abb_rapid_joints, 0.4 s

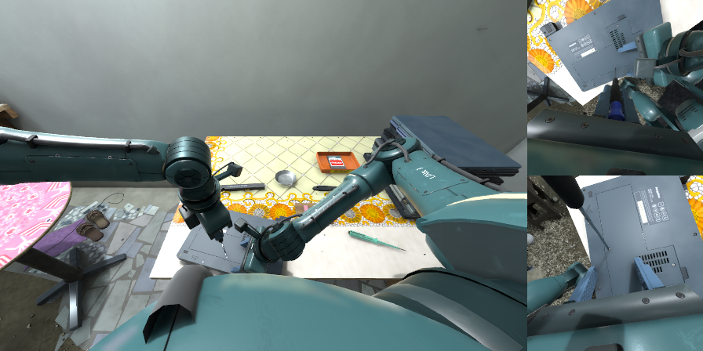R joints 69 39 -118 128 17 -50 62, 316 -34 39, 33 47 -82, 82 -57 1, 66. L joints 101 16 -104 115 95 -76 26, 334 7 190, 1 0 -100, -95 -32 -1, 17. Torso joints 382. Base. Head -20 45. Camera 105 -28 573, 67 -24 -71, -34 -94 0
T_ROB_R: MoveAbsJ [69.4,38.6,-117.8,128.1,17.3,-49.9,62.2], vmax, fine, tool0;
T_ROB_R: g_MoveTo 65.7;
T_ROB_L: MoveAbsJ [100.7,16.4,-103.8,115.2,94.6,-76.1,25.7], vmax, fine, tool0;
T_ROB_L: g_MoveTo 16.6;
Set_torso [382.1];
Set_base [0.0,0.0,0.0];
Set_head [-20.1,44.9];

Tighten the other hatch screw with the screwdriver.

T_ROB_R: MoveAbsJ [69.1,38.2,-117.9,127.7,17.1,-50.4,62.2], vmax, fine, tool0;
T_ROB_L: MoveAbsJ [98.8,16.8,-102.6,114.4,93.3,-77.5,-32.5], vmax, fine, tool0;
T_ROB_L: g_MoveTo 0.0;
Set_base [-0.1,-0.1,0.0];
